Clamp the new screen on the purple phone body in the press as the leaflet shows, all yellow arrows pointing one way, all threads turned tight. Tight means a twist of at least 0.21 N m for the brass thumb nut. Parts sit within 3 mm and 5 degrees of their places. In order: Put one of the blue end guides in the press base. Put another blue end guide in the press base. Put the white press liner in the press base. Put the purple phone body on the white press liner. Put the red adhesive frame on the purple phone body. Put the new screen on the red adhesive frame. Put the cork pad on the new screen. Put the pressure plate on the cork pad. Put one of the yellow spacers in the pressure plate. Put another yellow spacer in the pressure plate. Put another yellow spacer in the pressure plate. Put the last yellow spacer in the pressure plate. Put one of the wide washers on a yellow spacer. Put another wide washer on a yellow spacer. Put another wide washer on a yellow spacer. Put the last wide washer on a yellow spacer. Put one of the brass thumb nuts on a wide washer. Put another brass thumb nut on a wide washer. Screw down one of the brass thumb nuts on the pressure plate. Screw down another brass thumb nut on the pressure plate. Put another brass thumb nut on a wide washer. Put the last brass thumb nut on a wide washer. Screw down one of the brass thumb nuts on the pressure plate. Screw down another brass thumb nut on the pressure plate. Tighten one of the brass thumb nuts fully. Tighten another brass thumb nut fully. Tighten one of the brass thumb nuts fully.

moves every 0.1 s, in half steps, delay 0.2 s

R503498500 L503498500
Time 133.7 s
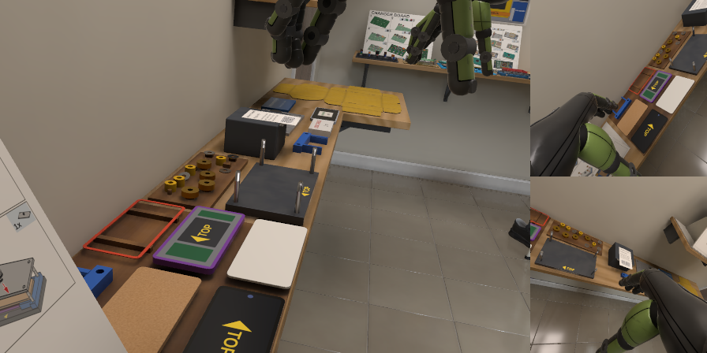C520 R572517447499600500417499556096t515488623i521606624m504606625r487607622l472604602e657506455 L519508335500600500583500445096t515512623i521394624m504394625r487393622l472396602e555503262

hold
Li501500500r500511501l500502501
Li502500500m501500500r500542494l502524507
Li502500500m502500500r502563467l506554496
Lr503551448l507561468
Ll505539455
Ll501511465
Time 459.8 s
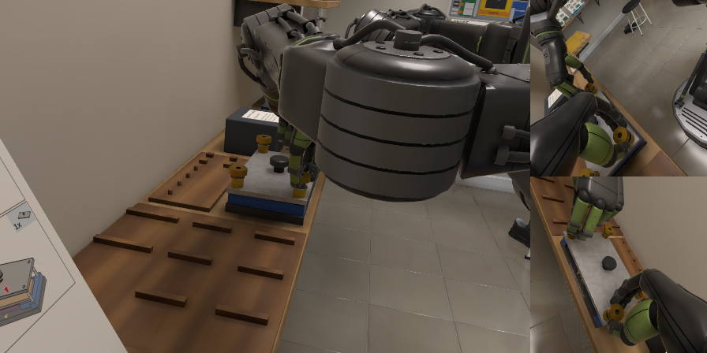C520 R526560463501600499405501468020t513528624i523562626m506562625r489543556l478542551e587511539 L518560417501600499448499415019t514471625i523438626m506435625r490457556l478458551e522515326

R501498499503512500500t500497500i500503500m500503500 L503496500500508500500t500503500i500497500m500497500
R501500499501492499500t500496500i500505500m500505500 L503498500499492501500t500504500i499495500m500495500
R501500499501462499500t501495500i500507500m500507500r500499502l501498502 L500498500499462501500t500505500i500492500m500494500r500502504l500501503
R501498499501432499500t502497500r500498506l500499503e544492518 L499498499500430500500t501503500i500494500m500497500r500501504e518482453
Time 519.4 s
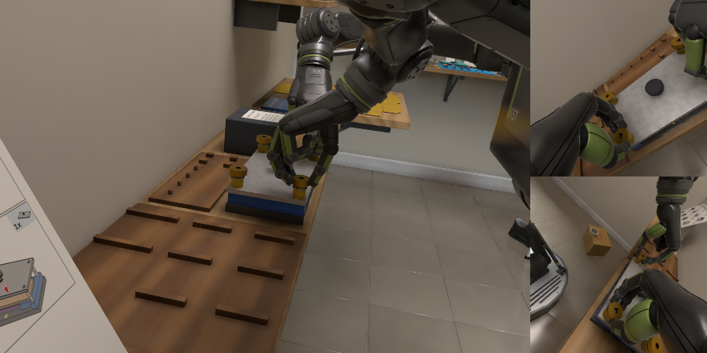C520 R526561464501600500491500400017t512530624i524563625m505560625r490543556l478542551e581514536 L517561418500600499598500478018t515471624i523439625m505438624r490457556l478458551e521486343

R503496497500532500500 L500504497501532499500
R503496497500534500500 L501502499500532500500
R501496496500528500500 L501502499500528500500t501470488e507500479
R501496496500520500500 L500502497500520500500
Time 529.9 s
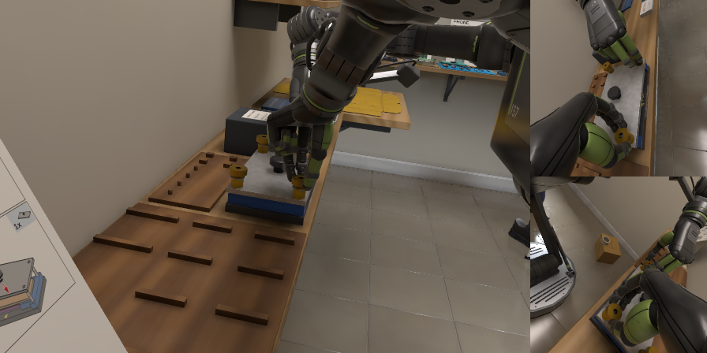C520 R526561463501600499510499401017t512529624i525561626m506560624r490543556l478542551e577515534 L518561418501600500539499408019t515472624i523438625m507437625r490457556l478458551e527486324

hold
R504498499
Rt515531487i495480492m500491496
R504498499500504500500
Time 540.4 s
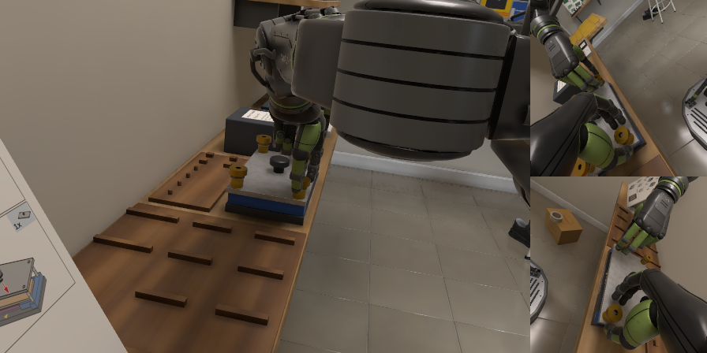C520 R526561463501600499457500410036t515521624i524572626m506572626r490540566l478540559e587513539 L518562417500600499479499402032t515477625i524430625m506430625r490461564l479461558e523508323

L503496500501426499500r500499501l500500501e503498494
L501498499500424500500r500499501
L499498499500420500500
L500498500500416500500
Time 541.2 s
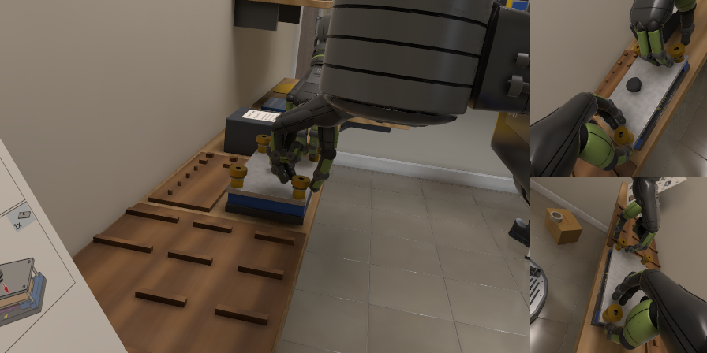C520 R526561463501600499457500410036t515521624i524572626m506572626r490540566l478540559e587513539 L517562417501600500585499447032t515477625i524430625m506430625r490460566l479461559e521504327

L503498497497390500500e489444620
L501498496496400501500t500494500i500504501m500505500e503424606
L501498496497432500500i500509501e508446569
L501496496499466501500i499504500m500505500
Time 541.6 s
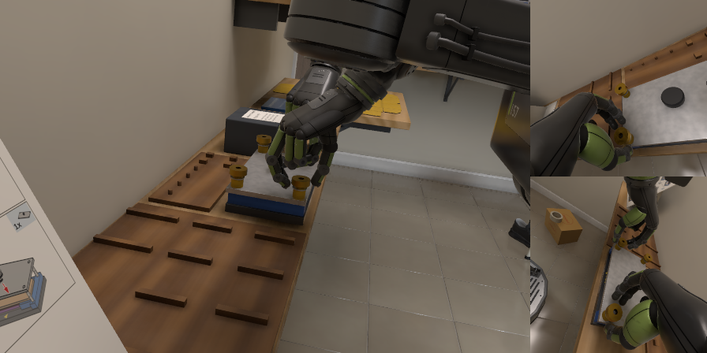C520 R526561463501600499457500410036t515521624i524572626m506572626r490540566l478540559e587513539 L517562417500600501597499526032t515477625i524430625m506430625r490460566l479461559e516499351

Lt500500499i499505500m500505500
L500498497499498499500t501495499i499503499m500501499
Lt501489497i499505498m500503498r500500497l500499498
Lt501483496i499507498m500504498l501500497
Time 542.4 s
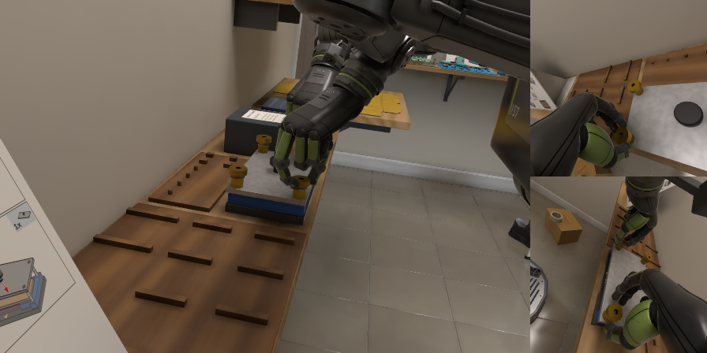C520 R526561463501600499457500410036t515521624i524572626m506572626r490540566l478540559e587513539 L517561417500600499588500547020t515472624i523437626m506437624r491460563l479461556e517493361

L500498500500584500500r499500497l500500498
L500498500501606499500e511490402
L500498500503610500500t497486496r500499497l500499498
L501498496501584501500
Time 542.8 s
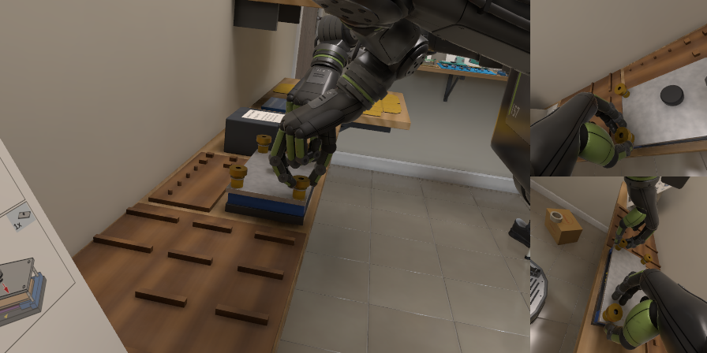C520 R526561463501600499457500410036t515521624i524572626m506572626r490540566l478540559e587513539 L517561417501600499600499504019t519472624i523438625m505437624r490460559l479460554e518489353

L501498496501554501500t492487496m500504498r500499498l500499498e515502445
L501498496500540500500
L501498499500492500500t488488496i500506498r499499499l500499499
hold
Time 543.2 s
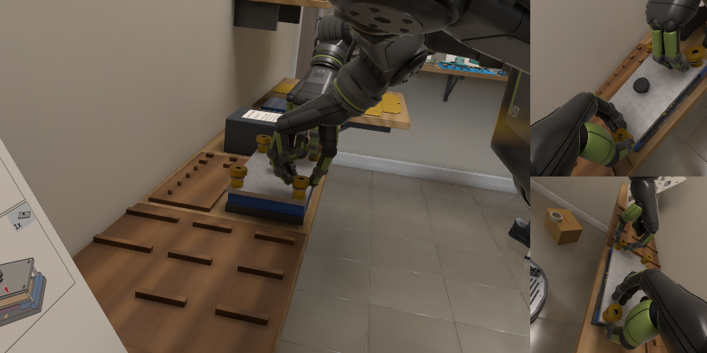C520 R526561463501600499457500410036t515521624i524572626m506572626r490540566l478540559e587513539 L518561418500600500587499451017t523470624i523438625m505438624r490459557l478459551e521490336

hold
Lt490488496i499504499m501506498r500498499
hold
Lt490484495i499505499m501508497r500499500
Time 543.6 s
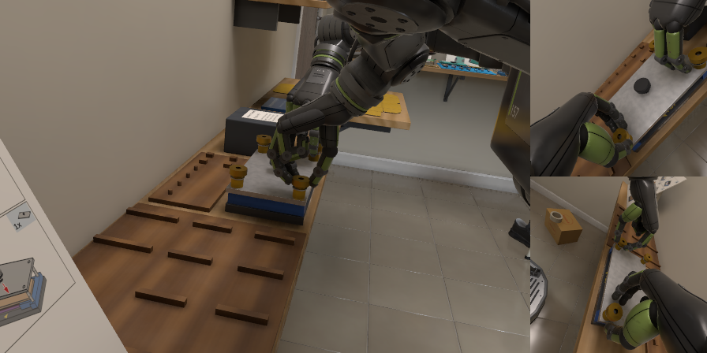C520 R526561463501600499457500410036t515521624i524572626m506572626r490540566l478540559e587513539 L518561418501600500591499458017t520470624i524440624m505437624r490458556l478458551e521490337

Lt491475490i498510496m500512494
L500498494500504500500t491472489i498511496m500513494
L500498494500516500500t491472488
L498498493500526500500m500514494
L498498493501532501500
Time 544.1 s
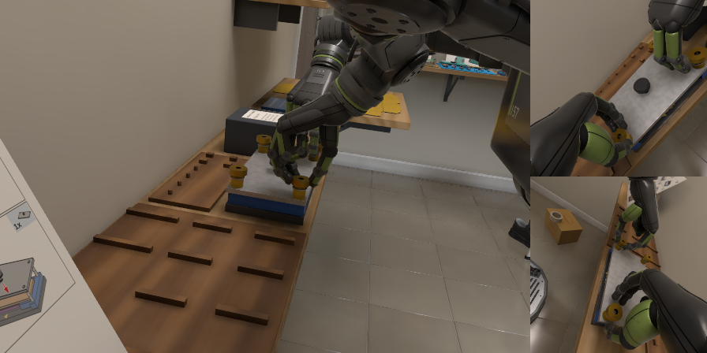C520 R526561463501600499457500410036t515521624i524572626m506572626r490540566l478540559e587513539 L518562418501600500590499456016t520469624i524440624m506437624r490457556l478458551e521490337

L500498494501534501500t489473489
L500498494500534500500
L497498494500532500500
L497498494499524501500
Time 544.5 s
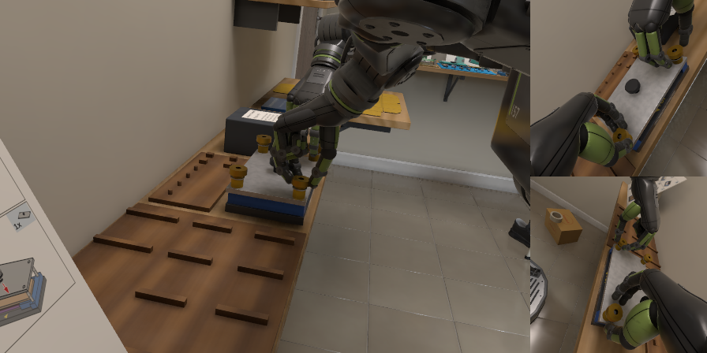C520 R526561463501600499457500410036t515521624i524572626m506572626r490540566l478540559e587513539 L518562418500600500577500436016t520469624i524440624m506437624r490457556l478458551e522491330

L497498494499516501500t488473488i498509497
L497498494500512500500e506494491
L497498494500512500500
L497498494501512501500
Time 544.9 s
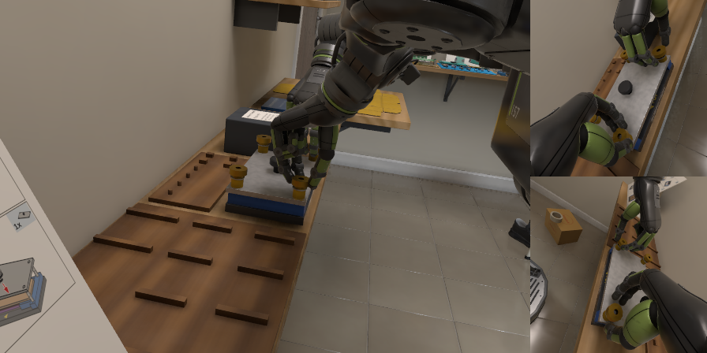C520 R526561463501600499457500410036t515521624i524572626m506572626r490540566l478540559e587513539 L518562418500600500567500425016t520469624i524440625m506437624r490457556l478458551e524492327

L496498496501512501500t487473488m500515493
L496498496500512500500
L496498496500512500500
L501498499500496500500
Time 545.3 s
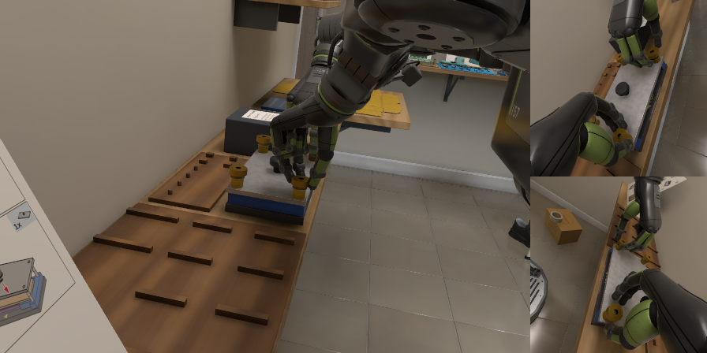C520 R526561463501600499457500410036t515521624i524572626m506572626r490540566l478540559e587513539 L518562418500600500560500420016t520469624i524440625m506437624r490457556l478458551e525491325

hold
hold
hold
hold
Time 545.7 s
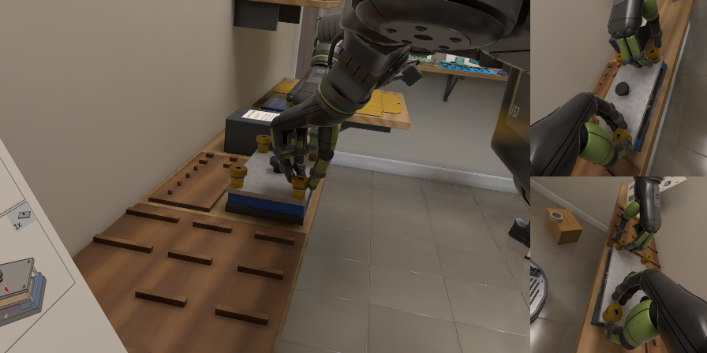C520 R526561463501600499457500410036t515521624i524572626m506572626r490540566l478540559e587513539 L519561418501600500562500421016t518469624i523440625m507436625r490457556l478458551e524491326

L500498497501508501500
L500498497501514501500
Lt488473488i499508497
hold
hold
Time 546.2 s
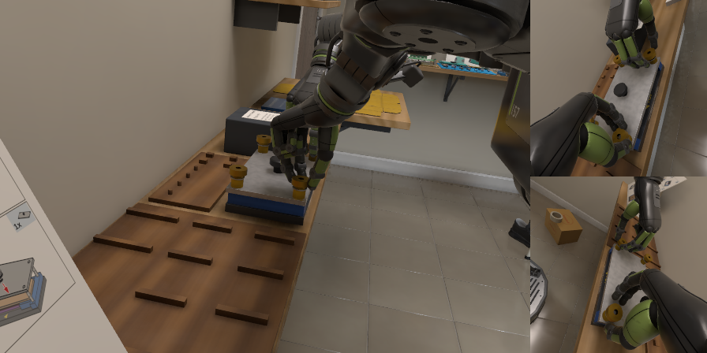C520 R526561463501600499457500410036t515521624i524572626m506572626r490540566l478540559e587513539 L519562418500600501557501418016t518469624i523441625m507436625r490457556l478458551e525491325

L501498499500500500500i499506498m499517492
Li500503499
hold
Lt493475489i500499501
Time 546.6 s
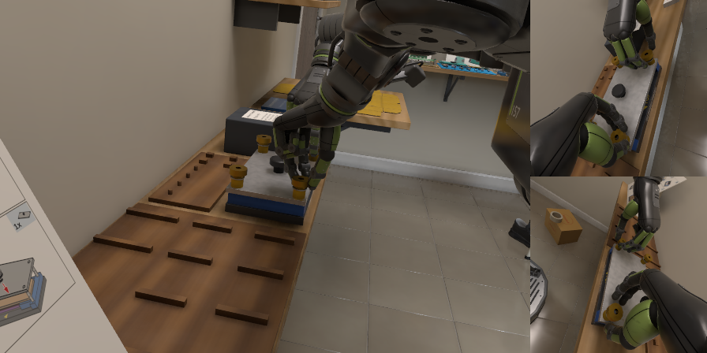C520 R526561463501600499457500410036t515521624i524572626m506572626r490540566l478540559e587513539 L520562419501600501557501418013t514468624i523445623m508435625r490457556l478458551e525492325

Lt497478491m498516492
L491498494499504501500t496490497i499500500m499508497
L491498494499508501500t500501500i500501499m500499500
L493498496500510500500t499503500i501498499m500498500
L494498494500512500500t498504500i501496500m500496500
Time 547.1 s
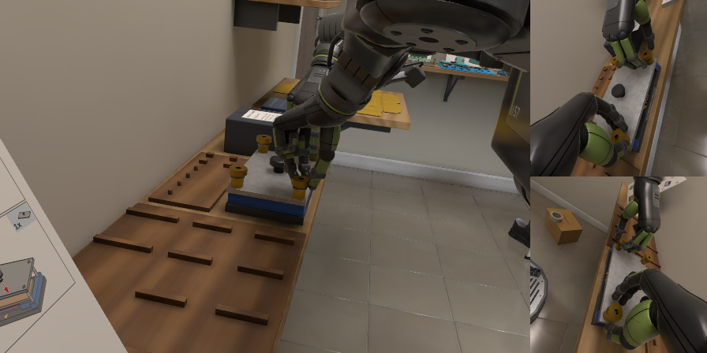C520 R526561463501600499457500410036t515521624i524572626m506572626r490540566l478540559e587513539 L520562419500600501556500417014t515469624i523444624m508435625r490457556l478458551e525491325

L496498496500518500500t497508500i501488501m500491500r500501502l500501501
L497498497500522500500t497508500i500485502m499494501r500500504l501502505
L501498499500520500500t498507500i499487502m499498501r500501504l500502504
L503498497500518500500t500502500i499495501m499501500r500503505l501502504
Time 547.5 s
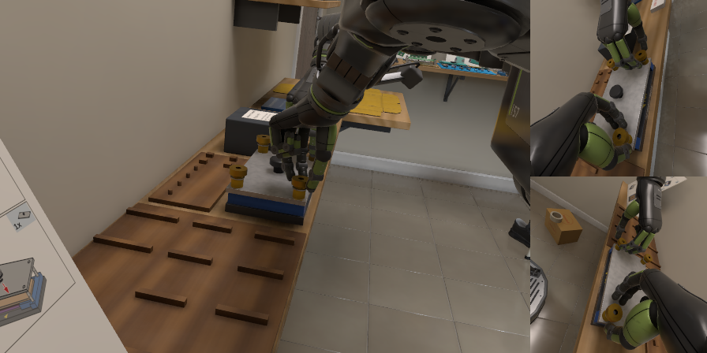C520 R526561463501600499457500410036t515521624i524572626m506572626r490540566l478540559e587513539 L518562418500600501546500411029t515476624i524436624m508428625r490458557l478459551e525491323

L504498499500518500500t501499500r500503504l501502503
L501498499500514500500r500501505l501501503
L501498499500508500500i500501500
L501498499r500500502
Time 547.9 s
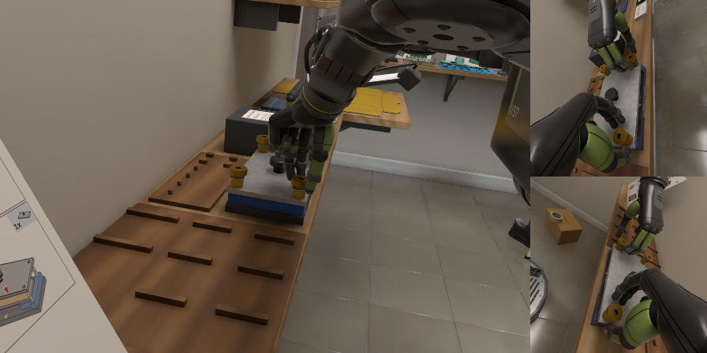C520 R526561463501600499457500410036t515521624i524572626m506572626r490540566l478540559e587513539 L519562418501600500533500406036t514479624i524427625m507428625r490460563l479462557e526491322

Lr500500501l500500501
hold
Ll500500501
L501498499
L500498497t500498500i500503500m500502500
Lt500496500i500505500m500504500e501494501
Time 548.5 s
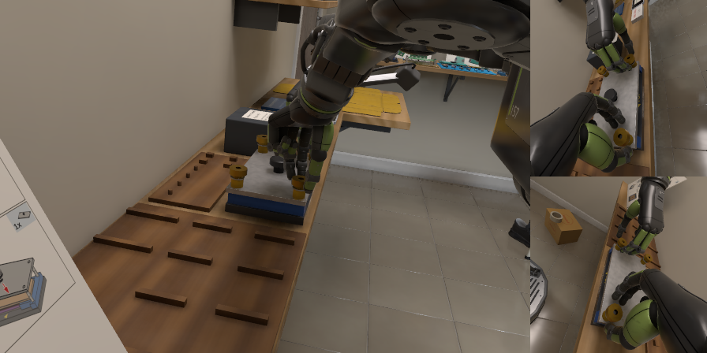C520 R526561463501600499457500410036t515521624i524572626m506572626r490540566l478540559e587513539 L518561418501600500531500405035t515478624i524428625m507428625r490460566l479462559e526491322

L500498497i500505500m500504500
Lt500496500i500505500m500504500
Lt500497500i500505500m500504500
Lt500497500i500505500m500504500
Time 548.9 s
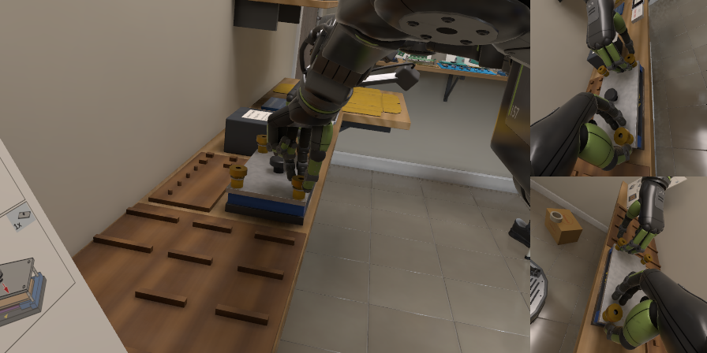C520 R526561463501600499457500410036t515521624i524572626m506572626r490540566l478540559e587513539 L518561418501600500531500405027t515475624i524433625m507432625r490460566l479461559e526490322

Lt500501500i500505500m500504500
Lt500499500i500501500m499500500
Lt501487497i499506498m499505498r500500499l500499499
Lt502475492i498511495m499510495r500500497l501499498
Lt503469488i498515494m500514494l501499497
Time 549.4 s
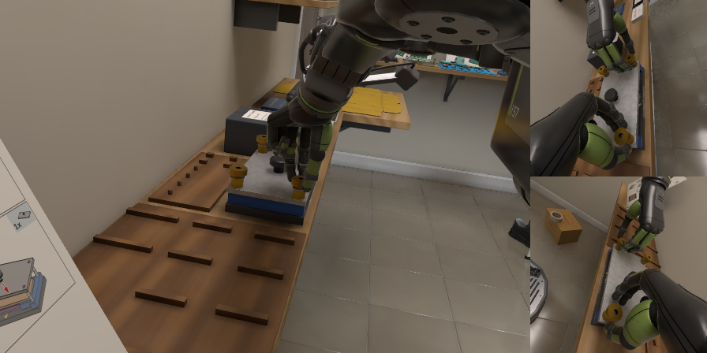C520 R526561463501600499457500410036t515521624i524572626m506572626r490540566l478540559e587513539 L518561418501600500531500405023t515474624i524438626m506435625r490460566l479461559e526490322

L501498499500510500500t503471489r500500497
L500498500499522501500t503471489m500514494r500500497l500500498
L500498500500530503500r500500497l500500498
L503498500501534501500r500500497l500500498
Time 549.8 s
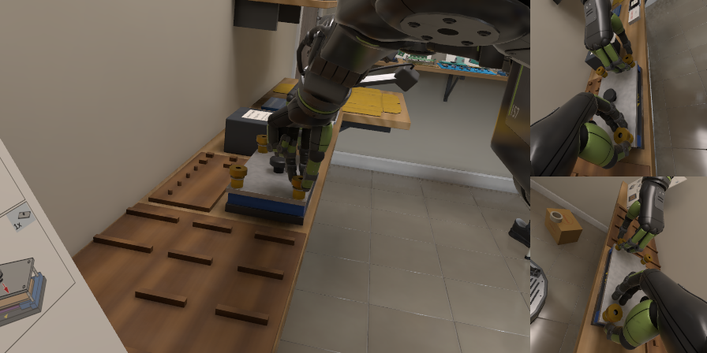C520 R526561463501600499457500410036t515521624i524572626m506572626r490540566l478540559e587513539 L518562418501600500526500404018t516471624i524439625m507437624r490460563l479460556e526490322

L503498500501534499500
L503498500500532500500t498471488i497515495m499512495r500499497l500499498
L504498499500532500500e494516503
L504498499500534500500
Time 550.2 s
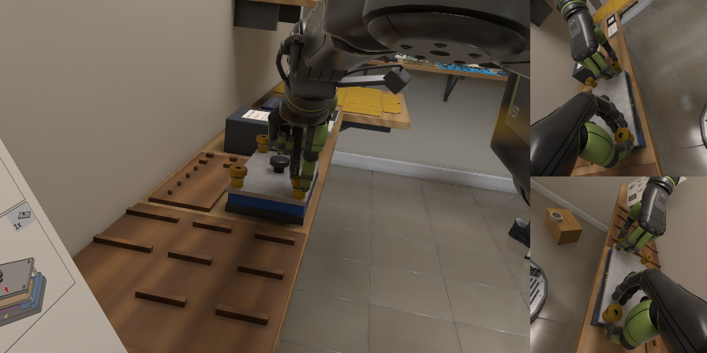C520 R526561463501600499457500410036t515521624i524572626m506572626r490540566l478540559e587513539 L518562418500600500503500400017t520471624i524439625m507439624r490460560l479460554e526493322

L504498501500528500500t494472489i497516494r500499498l500499498
L504498499500518500500
L504498499501514501500t491472489m500509496
L504498499500512500500r499498499
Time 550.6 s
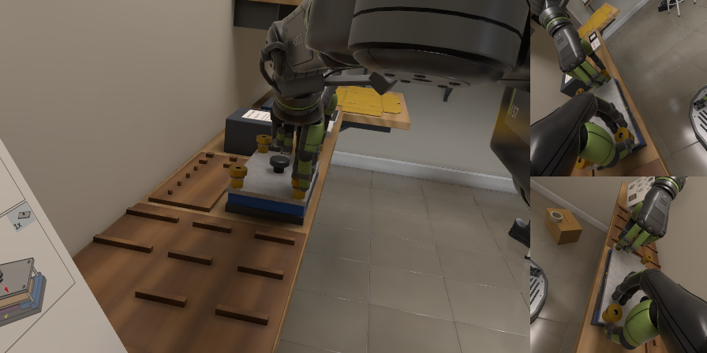C520 R526561463501600499457500410036t515521624i524572626m506572626r490540566l478540559e587513539 L518562418500600500483500402016t522470624i524438625m506440624r490459557l478459552e525497323

L504498499500512500500
L503498500500512500500t489472489
L503498500500512500500
L503498500499514501500
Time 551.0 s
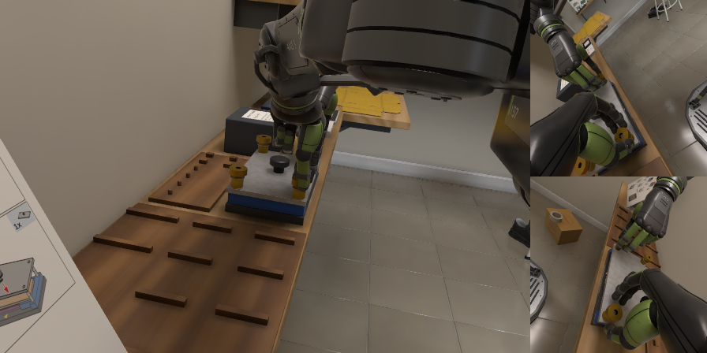C520 R526561463501600499457500410036t515521624i524572626m506572626r490540566l478540559e587513539 L518562418500600501475501403016t522470624i523438625m506439624r490457556l478458551e524499323

L503498500499514501500t488472488
L503498500500512500500
L501498499500512500500
L501498499500512500500t487471487m500509496
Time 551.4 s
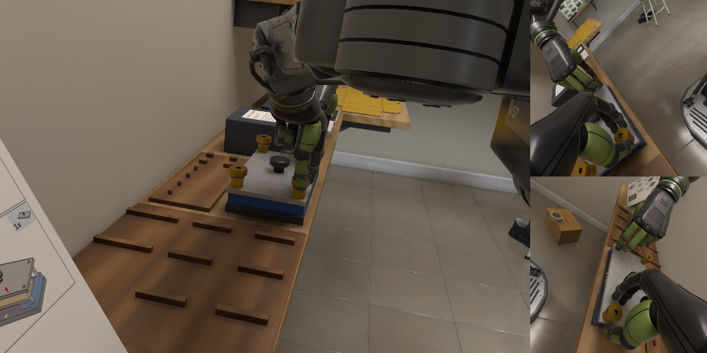C520 R526561463501600499457500410036t515521624i524572626m506572626r490540566l478540559e587513539 L518562418500600500467500406017t521471624i523439625m506439624r490457556l478458551e523500324

L503498500500520500500
L503498500500528500500
L500498500501532501500t488472488i498515495e490506521
L500500500500534500500
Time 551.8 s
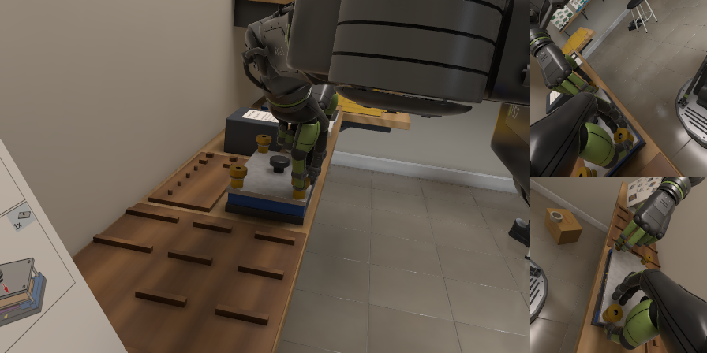C520 R526561463501600499457500410036t515521624i524572626m506572626r490540566l478540559e587513539 L518562417500600500456500410017t519471624i523439625m506438624r490457556l478458551e522502326

L503498500500494500500
hold
hold
hold
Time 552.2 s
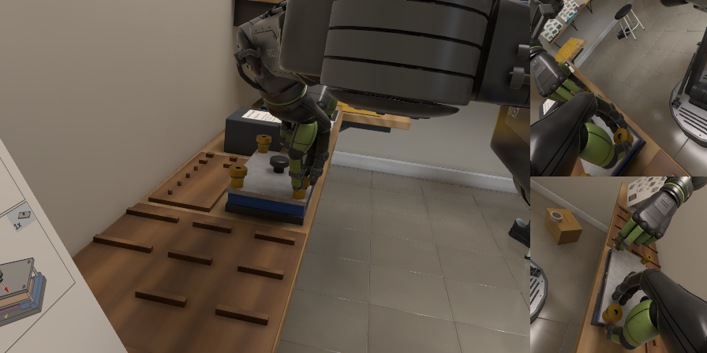C520 R526561463501600499457500410036t515521624i524572626m506572626r490540566l478540559e587513539 L518562417501600500451500413017t516471624i523440625m506438625r490457556l478458551e521503328

hold
L500498500500508500500
L500498500500512500500
L500498500500510500500
hold
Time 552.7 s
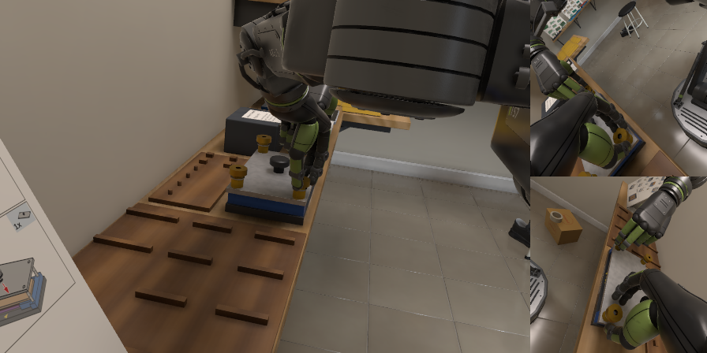C520 R526561463501600499457500410036t515521624i524572626m506572626r490540566l478540559e587513539 L518562417501600500450501414017t516471624i523440625m506437625r490457556l478458551e522503327

hold
L500498500500504503500t496479493i499510496m500509496
L499498501500508503500t497493498i500503499m500503499
L499498501500512500500t500501500i500499500m500499500
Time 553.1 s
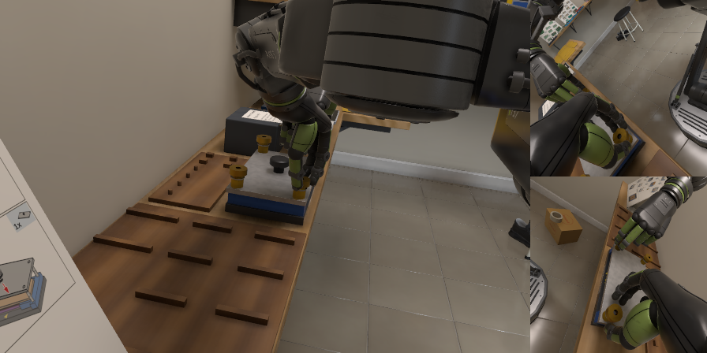C520 R526561463501600499457500410036t515521624i524572626m506572626r490540566l478540559e587513539 L519562417501600500447501415017t516471624i524440625m506437625r490457556l478458551e521503328

L500498500500516500500t499503500i499496500m500497500
L500498500500520500500t498505500i500495500m500495500
L500498500500520500500t497507500i499489500m500491500r500502504l500501504
L503498500500520500500t497507500i500492500m501494500r500501504l500501503
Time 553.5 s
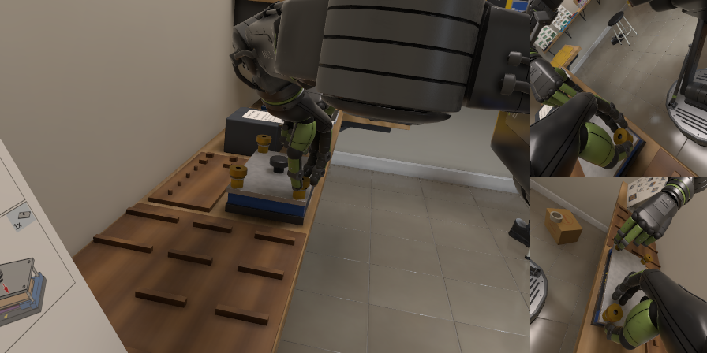C520 R526561463501600499457500410036t515521624i524572626m506572626r490540566l478540559e587513539 L518562417501600500440501420021t518473624i524438625m505436625r490457556l478458551e521504329

L501498499499520501500t498503500r500502507l501502506
L503498497499516501500t499499500r500500504l501501503
L501498499500512500500t500498500r500500503l500500503
Lr500500502l500500502
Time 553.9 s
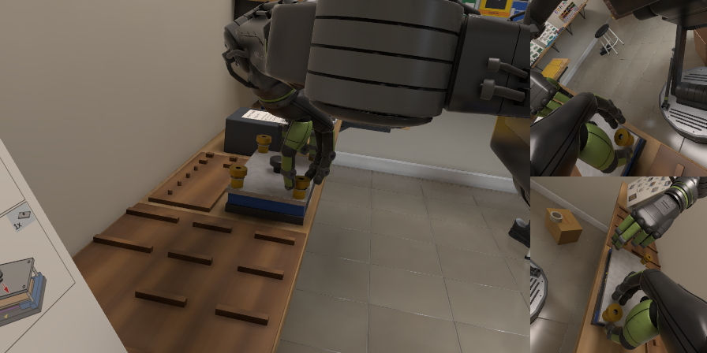C520 R526561463501600499457500410036t515521624i524572626m506572626r490540566l478540559e587513539 L518561417500600500429500430037t515480624i524428625m506428625r490459560l478460555e519506333

Lr500500502
hold
Lr500500501l501500501
R499494499 L501494499500498500500r500501501
